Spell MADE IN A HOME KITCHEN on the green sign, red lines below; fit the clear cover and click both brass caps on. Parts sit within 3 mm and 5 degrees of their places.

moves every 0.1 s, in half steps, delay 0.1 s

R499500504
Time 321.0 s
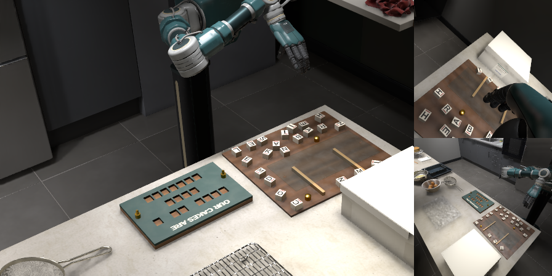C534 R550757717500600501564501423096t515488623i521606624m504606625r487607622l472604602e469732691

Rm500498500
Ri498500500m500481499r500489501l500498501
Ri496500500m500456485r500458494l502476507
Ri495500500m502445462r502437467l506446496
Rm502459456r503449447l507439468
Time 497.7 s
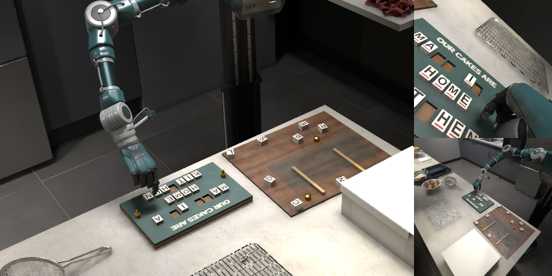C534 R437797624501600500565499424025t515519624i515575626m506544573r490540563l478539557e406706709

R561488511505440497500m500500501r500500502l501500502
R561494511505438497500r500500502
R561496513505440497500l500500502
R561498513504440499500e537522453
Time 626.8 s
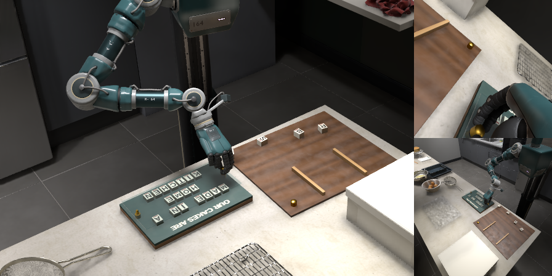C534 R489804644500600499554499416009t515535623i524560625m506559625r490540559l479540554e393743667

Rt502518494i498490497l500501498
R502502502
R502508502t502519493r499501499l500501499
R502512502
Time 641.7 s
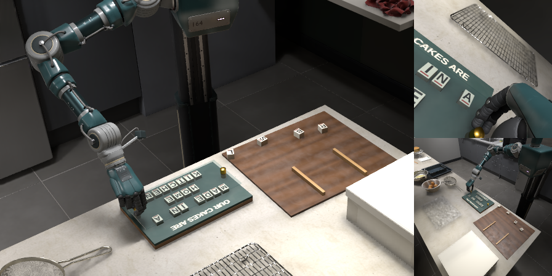C534 R427804603500600500555499416012t515529625i524556625m506557625r490543556l478542551e368714678

R501484504t500498499i500503500m500503500
R503468505t500495499i500507500m500508500r500499501l500499501
R505444509t500491500i500513500m500514500r500499502
R505428519t500487500i500517500m500517500r500498506l501498505
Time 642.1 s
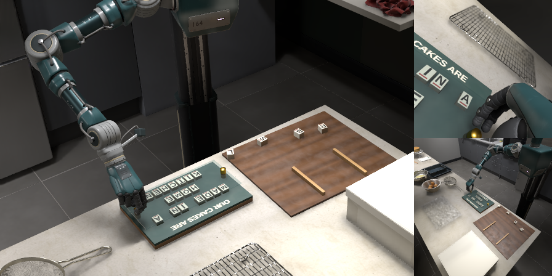C534 R427800603500600500555500416021t515526624i524562625m506562625r490543556l478541551e366711679

R511418536t500489500i500515500m500514500r500499504l501499504
R517418553t500494500r500498507l501499506
R518426557r500499505
R517438553r500499504l500499504
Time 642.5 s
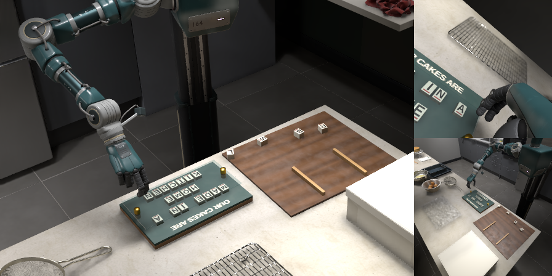C534 R430784611500600499555499416049t515514624i524579625m506579625r490540563l479540557e362702686

R515456540r500500502
R510472528
R506486515
hold
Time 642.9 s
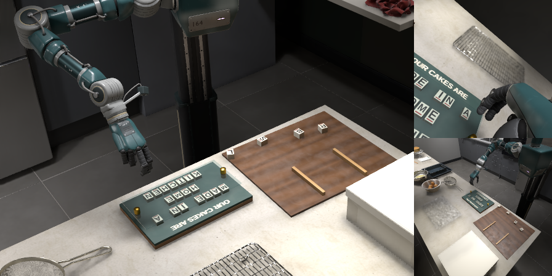C534 R432776617500600499555499416050t515514624i524579625m506579625r490540566l478539560e360699689

hold
hold
hold
hold
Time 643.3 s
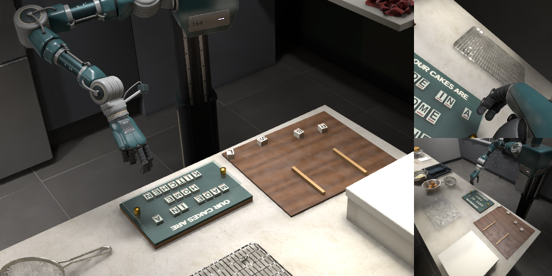C534 R432775618500600500555500416050t515514624i524579625m506579625r490540566l478539560e360699689

hold
hold
hold
hold
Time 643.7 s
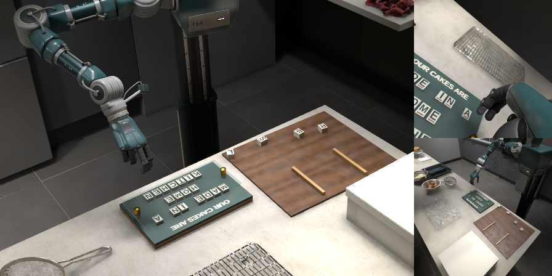C534 R432775618500600500555500416050t515514624i524579625m506579625r490540566l478539560e360699689

done
